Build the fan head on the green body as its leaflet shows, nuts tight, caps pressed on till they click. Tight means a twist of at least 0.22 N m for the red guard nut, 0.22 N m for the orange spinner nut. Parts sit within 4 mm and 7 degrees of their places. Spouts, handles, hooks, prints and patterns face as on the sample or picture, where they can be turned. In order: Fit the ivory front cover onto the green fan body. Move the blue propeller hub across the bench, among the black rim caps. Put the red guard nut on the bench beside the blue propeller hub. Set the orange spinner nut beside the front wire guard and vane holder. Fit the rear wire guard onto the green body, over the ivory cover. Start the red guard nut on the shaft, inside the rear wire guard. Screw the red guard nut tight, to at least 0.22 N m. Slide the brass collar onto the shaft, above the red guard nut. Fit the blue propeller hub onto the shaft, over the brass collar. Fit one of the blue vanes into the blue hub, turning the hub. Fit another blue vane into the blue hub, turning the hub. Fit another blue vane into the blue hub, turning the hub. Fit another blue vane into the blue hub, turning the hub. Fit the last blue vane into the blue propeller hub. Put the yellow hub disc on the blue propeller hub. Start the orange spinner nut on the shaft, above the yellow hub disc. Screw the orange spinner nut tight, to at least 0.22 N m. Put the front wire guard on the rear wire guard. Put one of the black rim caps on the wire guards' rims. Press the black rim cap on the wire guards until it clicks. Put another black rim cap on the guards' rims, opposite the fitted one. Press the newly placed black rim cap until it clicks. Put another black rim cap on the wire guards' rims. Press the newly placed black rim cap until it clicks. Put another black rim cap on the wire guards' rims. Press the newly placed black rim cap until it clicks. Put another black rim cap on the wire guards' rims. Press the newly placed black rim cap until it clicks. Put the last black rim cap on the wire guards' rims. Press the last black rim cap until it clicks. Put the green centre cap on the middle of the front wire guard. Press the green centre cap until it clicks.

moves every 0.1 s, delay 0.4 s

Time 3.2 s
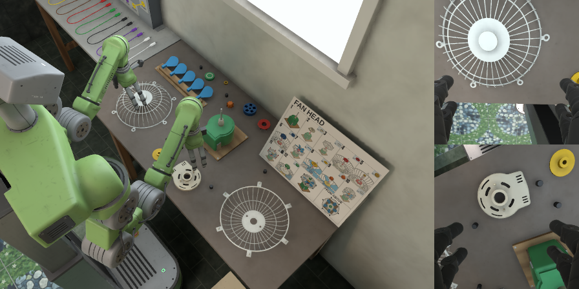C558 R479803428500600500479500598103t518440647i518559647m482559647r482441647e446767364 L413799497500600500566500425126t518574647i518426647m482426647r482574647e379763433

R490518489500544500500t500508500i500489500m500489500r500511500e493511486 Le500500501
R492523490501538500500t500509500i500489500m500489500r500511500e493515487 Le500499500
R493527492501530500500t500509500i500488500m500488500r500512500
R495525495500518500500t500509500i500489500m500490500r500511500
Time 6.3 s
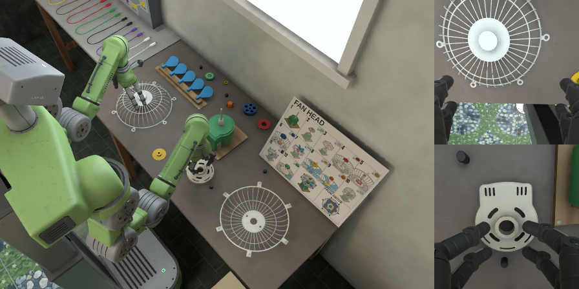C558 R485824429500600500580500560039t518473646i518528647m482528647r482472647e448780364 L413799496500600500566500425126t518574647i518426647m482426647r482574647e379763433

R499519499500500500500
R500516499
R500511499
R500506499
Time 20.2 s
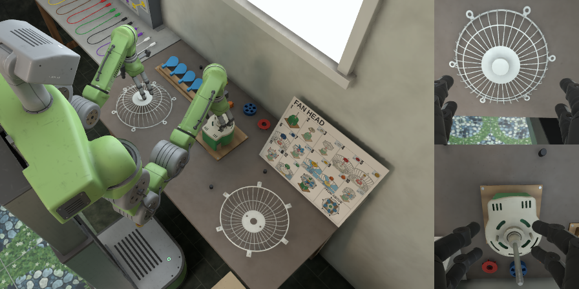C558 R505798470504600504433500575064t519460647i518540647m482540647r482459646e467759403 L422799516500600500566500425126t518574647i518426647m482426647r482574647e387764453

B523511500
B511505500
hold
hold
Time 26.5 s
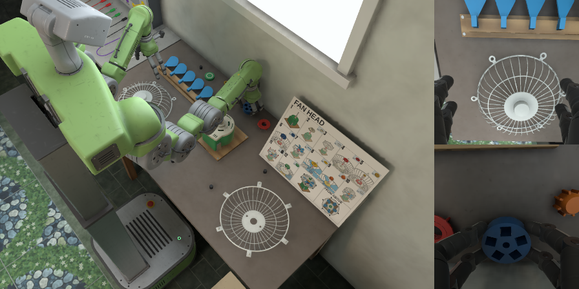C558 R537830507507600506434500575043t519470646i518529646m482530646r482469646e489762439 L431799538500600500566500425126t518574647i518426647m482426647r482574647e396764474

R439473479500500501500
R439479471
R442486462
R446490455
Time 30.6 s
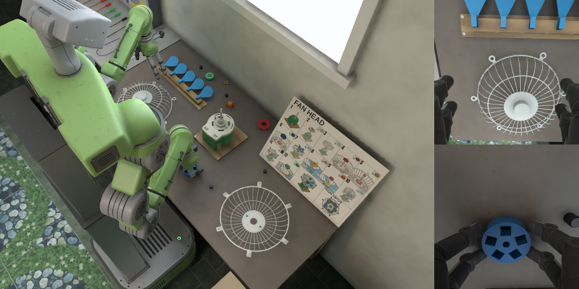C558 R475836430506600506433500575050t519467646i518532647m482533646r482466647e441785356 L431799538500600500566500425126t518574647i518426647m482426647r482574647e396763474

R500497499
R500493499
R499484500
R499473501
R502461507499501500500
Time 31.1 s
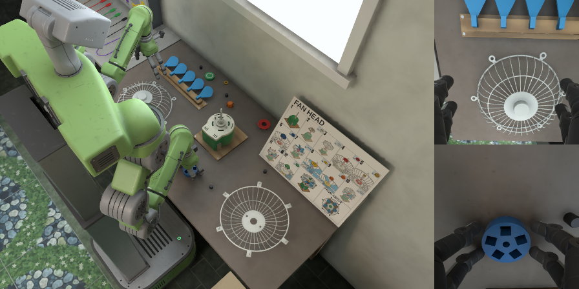C558 R475836430506600506433500575059t519462646i518537647m482538646r482462647e441785356 L431799538500600500566500425126t518574647i518426647m482426647r482574647e396763474

R505452517
R512450529499502501500
R521456539499503501500
R529464545499504501500
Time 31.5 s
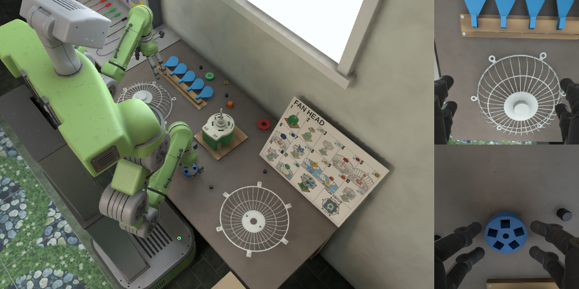C558 R475828431507600506434500575059t519462646i518537647m482538646r482462647e442782359 L431799537500600500566500425126t518574647i518426647m482426647r482574647e396763474

R536471548500504501500
R541477547500505501500
R545482545500506501500
R548487542500506501500
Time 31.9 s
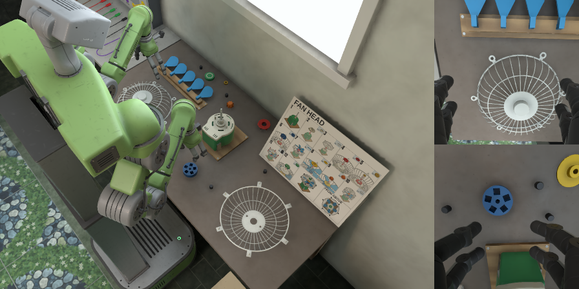C558 R481809443506600504436501577059t519462646i518537647m482538646r482462647e450774379 L431799537500600500566500425126t518574647i518426647m482426647r482574647e396763474

R551492540501506500500
R554497537501507500500e536486544
R557502534500507500500e537483540
R558507531501507500500e539486537
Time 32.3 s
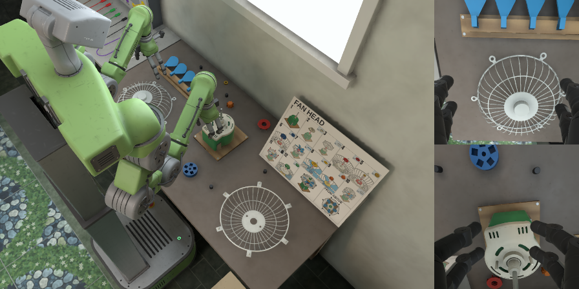C558 R498801462503600502442500582059t519462646i518537647m482538646r482462647e463766402 L431799538500600500566500425126t518574647i518426647m482426647r482574647e396763474

R558513527501508500500e540495535 Le500500501
R558520522501508500500e540498530 Le500498501
R558527517501508500500
R551534511501507499500
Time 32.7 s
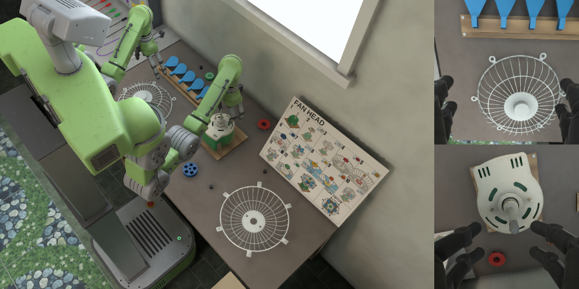C558 R520800477501600500450501587059t519462646i518537647m482538646r482462647e479760419 L431799538500600500566500425126t518574647i518426647m482426647r482574647e396763474

R541540506501506499500
R526539502501504499500
R513531500
R503520499
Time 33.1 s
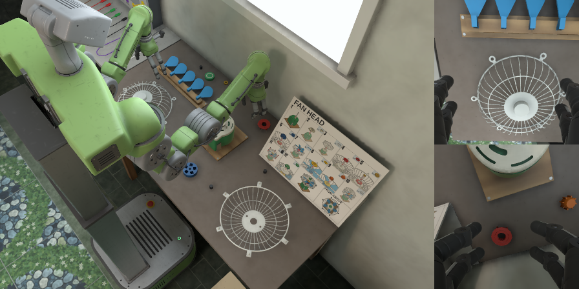C558 R544809486499600499460501592060t519462646i518537647m482538646r482462647e495757430 L431799538500600500566500425126t518574647i518426647m482426647r482574647e396763474

hold
hold
hold
hold
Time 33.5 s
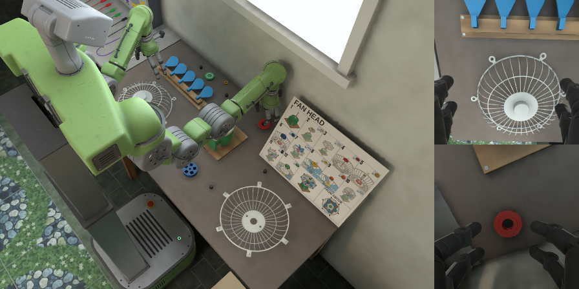C558 R554823487499600498464501593060t519462646i518537647m482538646r482462647e500759432 L431799538500600500566500425126t518574647i518426647m482426647r482574647e396763474

hold
R500509500t500503500i500498500m500497500r500503500
R499518500501500500500i500496500m500496500r500505500
R499524500t500507500i500490499m500490499r500510499
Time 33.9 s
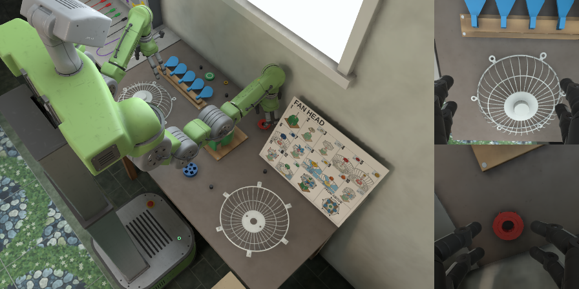C558 R553824487500600499464501593060t519462646i518537647m482538646r482462647e499760432 L431799538500600500566500425126t518574647i518426647m482426647r482574647e396763474

R499523500t500501500i500498500m500498500r500502500
R499519500i500502500m500502500r500498500
R499513499
R499506499
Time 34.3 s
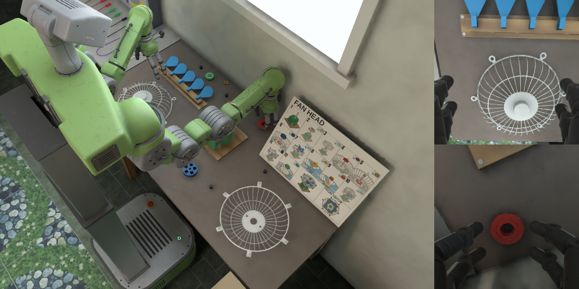C558 R553831487500600500464500593051t519466646i518533646m482533646r482467647e500761432 L431799538500600500566500425126t518574647i518426647m482426647r482574647e396763474

R499501499
hold
hold
Rt500505500i500495500m500495500r500506500
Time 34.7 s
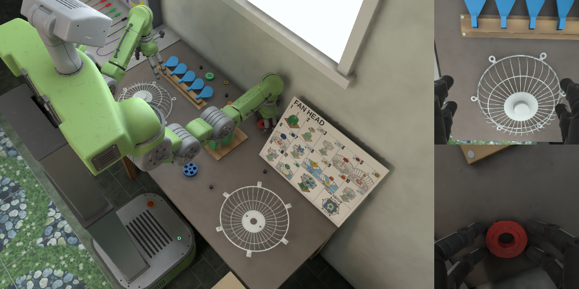C558 R553837487500600500464500593053t519465646i518535646m482535646r482466647e500762432 L431799538500600500566500425126t518574647i518426647m482426647r482574647e396763474

Rt500511500i500489500m500489500r500511500
Rt500512500i500488500m500489500r500512500
Rt500512500i500488500m500489500r500512500
Rt500512500i500488500m500489500r500512500
Rt500505500i500490500m500489500r500507500
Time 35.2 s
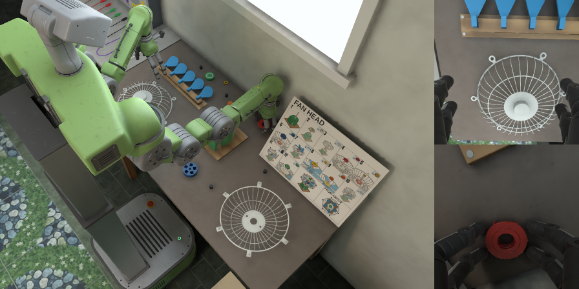C558 R553837487500600500464500593044t519470646i518530646m482530646r482470647e500763432 L431799538500600500566500425126t518574647i518426647m482426647r482574647e396763474

Rt500501499i500497499m500498499r500502499
Rt500504497i500492496m500494497r500508496
Rt500509496i500489495m500490495r500513494
Rt500510497i500488495m500488496r500514495
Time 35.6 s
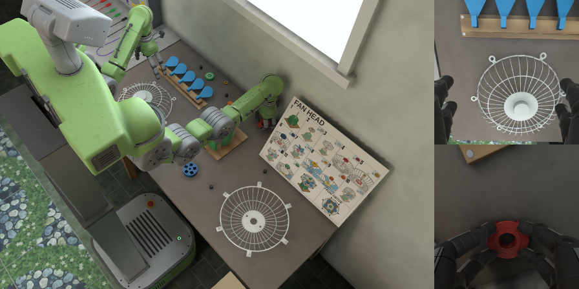C558 R553837488500600500464500593023t519481647i518520648m482520647r482481648e500763432 L431799538500600500566500425126t518574647i518426647m482426647r482574647e396763474

Rr500512496
Ri500488496
Rr500512496
hold
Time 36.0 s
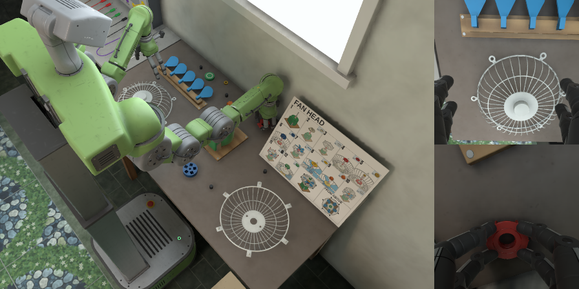C558 R553837487500600500464500593022t519482646i518519646m482520646r482482646e500763432 L431799538500600500566500425126t518574647i518426647m482426647r482574647e396763474

hold
R500494499
R499488498
R496477495
R492469488
R483459478
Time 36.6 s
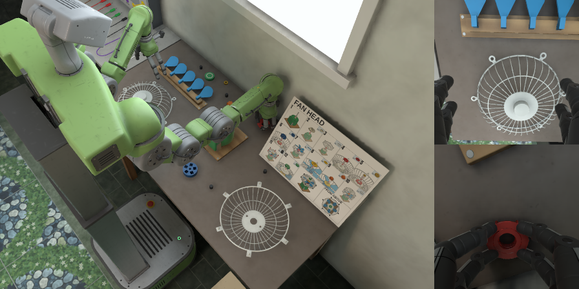C558 R553836487500600500464500593022t519482646i518519646m482520646r482482646e500762432 L431799538500600500566500425126t518574647i518426647m482426647r482574647e396763474

R472456466
R463459458
R458465455
R454473454
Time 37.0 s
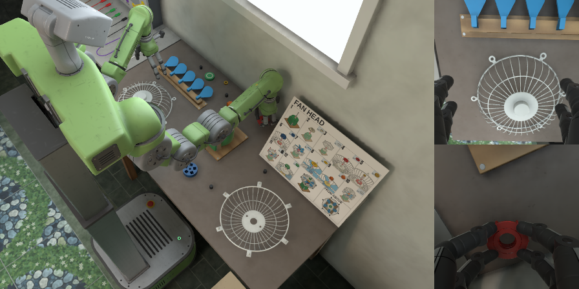C558 R550825483500600501464500593022t519482646i518519646m482520646r482482646e496765428 L431799538500600500566500425126t518574647i518426647m482426647r482574647e396763474

R451479453
R448486453
R447492453
R446500454
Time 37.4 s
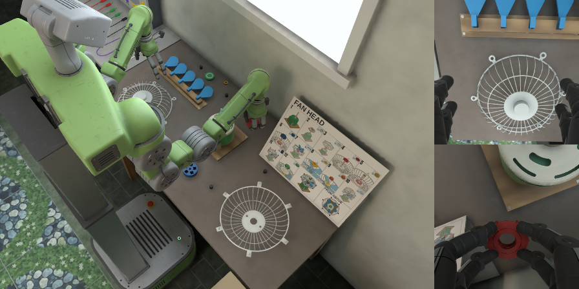C558 R534810466501600502464499593021t519482646i518519646m482520646r482482646e481769412 L431799537500600500566500425126t518574647i518426647m482426647r482574647e396763474

R446506454
R447513454
R448518455e456505450
R449524455e457508449 Le500500500
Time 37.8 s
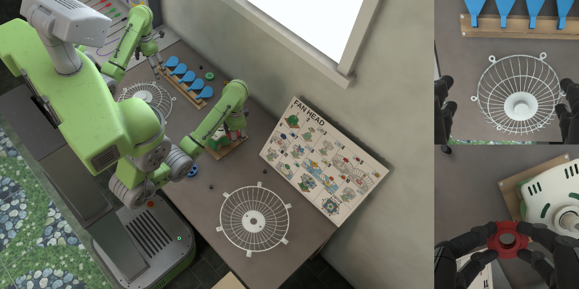C558 R513806447501600502464499593021t519482646i518519646m482520646r482482646e462770394 L431799538500600500566500425126t518574647i518426647m482426647r482574647e396763474

R451528455e459511448
R454532454e461516449 Le500501500
R458535454e462513449 Le500499500
R464535458e465509455 Le500497499
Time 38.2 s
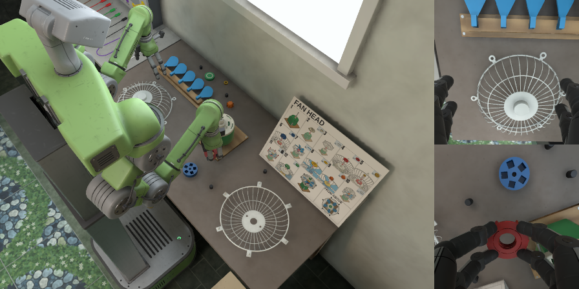C558 R492812430501600501464499593021t519482646i518519646m482520646r482482646e444774373 L431799538500600500566500425126t518574647i518426647m482426647r482574647e396763474

R472533465
R483526477499500501500e485497481 Le500504501
R492519488e490508492 Le501503501
R497511496
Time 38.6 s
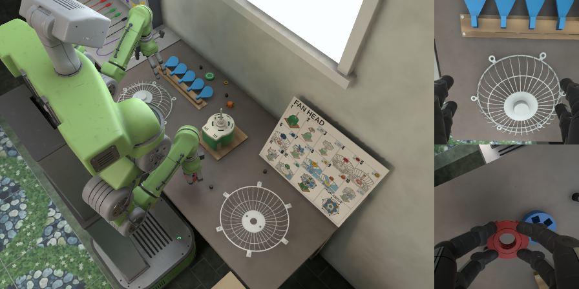C558 R475826412500600501464499593021t519482646i518519646m482520646r482482646e428779353 L431799538500600500566500425126t518574647i518426647m482426647r482574647e396763474

hold
hold
hold
hold
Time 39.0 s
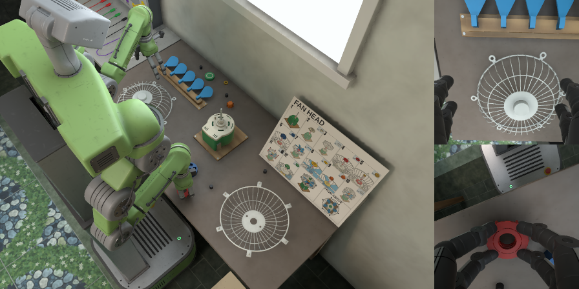C558 R470834406500600500464500593021t519482646i518519646m482520646r482482646e422781346 L430799537500600500566500425126t518574647i518426647m482426647r482574647e396763474

R500501499
R500504499501500500500
R500505500
R500504500
R500504499
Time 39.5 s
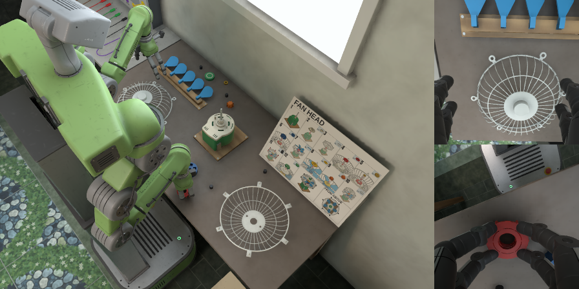C558 R470834406500600500464500593021t519482646i518519646m482520646r482482646e422781346 L431799537500600500566500425126t518574647i518426647m482426647r482574647e396763474

R500504499
hold
R499501500
hold
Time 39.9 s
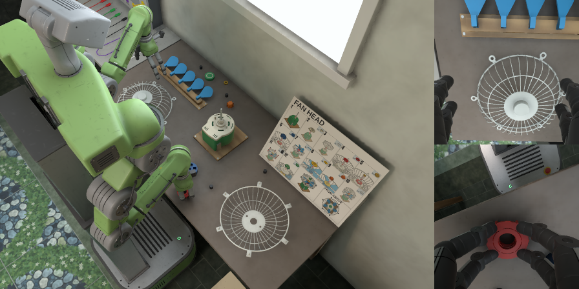C558 R470836406500600501464499593021t519482646i518519646m482520646r482482646e421781347 L431799537500600500566500425126t518574647i518426647m482426647r482574647e396763474

hold
Rt500506498i500490497m500491497r500509498
Rt500502499i500497499m500497499r500503499
Rt500499500i500501500m500501500r500499500
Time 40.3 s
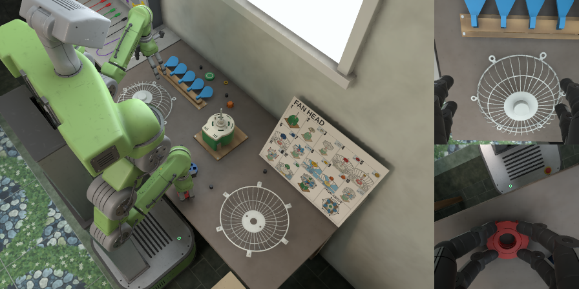C558 R470837406500600501464499593021t519482646i518519646m482520646r482482646e421781346 L431799537500600500566500425126t518574647i518426647m482426647r482574647e396763474

Rt500499500i500501500m500501500r500499500
Rt500498500i500502500m500502500r500498500
Rt500498500i500502500m500502500r500498500
Rt500493500i500506500m500506500r500494500
Rt500493500i500506500m500506500r500491500
Rt500494500i500504500m500504500r500491500
Rm500501500r500492500
R500499500t500499500
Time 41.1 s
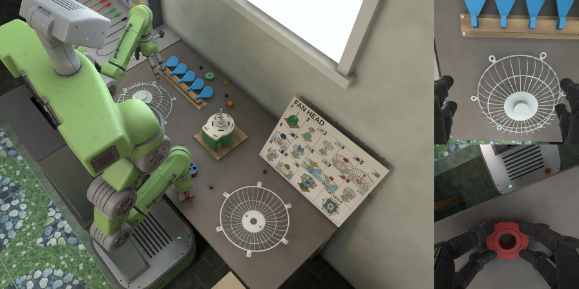C558 R470837406500600501464499593030t519477646i518524647m482524646r482478646e421781346 L431799537500600500566500425126t518574647i518426647m482426647r482574647e396763474

R500495499
R500489500r500501500
R500479502r500503500
R501471507
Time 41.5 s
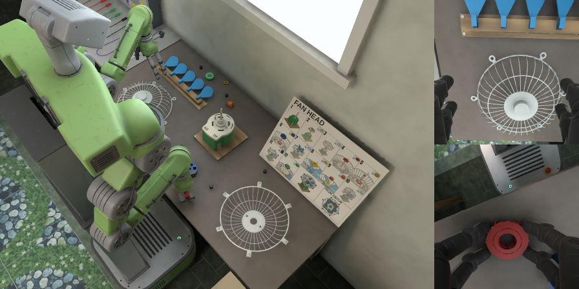C558 R470837406500600501464499593040t519472646i518527647m482528646r482469646e421781346 L431799537500600500566500425126t518574647i518426647m482426647r482574647e396763474

R502468522500501500500
R504469540500503500500
R507472555500504500500
R509475562500505501500
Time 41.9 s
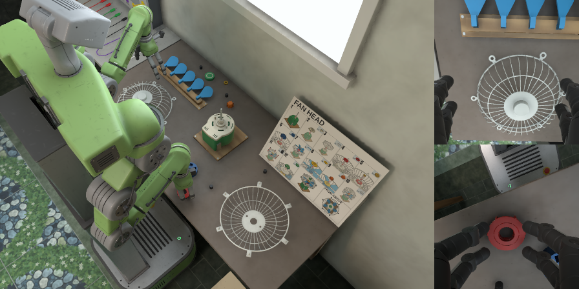C558 R470829407500600501464499593040t519472646i518528647m482528646r482471646e423781347 L430799537500600500566500425126t518574647i518426647m482426647r482574647e396763474

R510477565500506501500
R511478565501506500500
R513479564501506500500
R516480563501507500500
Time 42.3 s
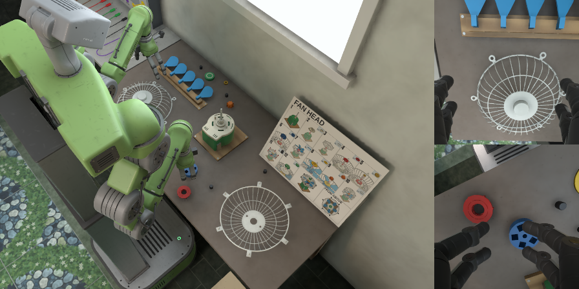C558 R473818427500600500469500595040t519472646i518528647m482528646r482471646e442782362 L431799537500600500566500425126t518574647i518426647m482426647r482574647e396763474

R520481562502507500500e521475557 Le500501500
R522482562502507499500
R525484562502507499500
R528487561501508500500
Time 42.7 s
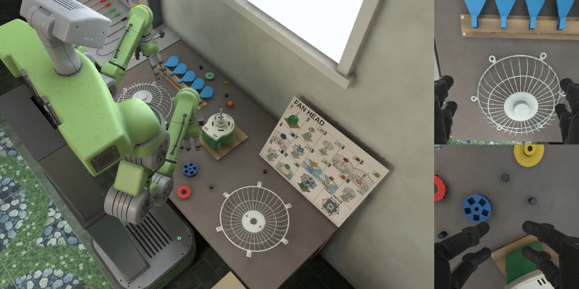C558 R478810453499600499478501597040t519472646i518528647m482528646r482471646e454775387 L431799538500600500566500425126t518574647i518426647m482426647r482574647e396763474

R533489560502508500500
R536493558502508499500
R541499555502508499500
R544505551502508499500
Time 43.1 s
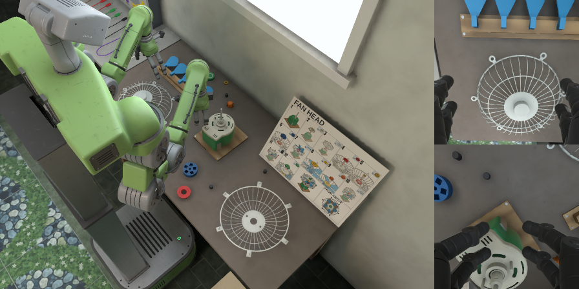C558 R488803479499600499488501599040t519472646i518528647m482528646r482471646e463766411 L431799538500600500566500425126t518574647i518426647m482426647r482574647e396764474

R547515545502508499500
R547526537502507499500
R540538526502505500500
R529544515503503499500
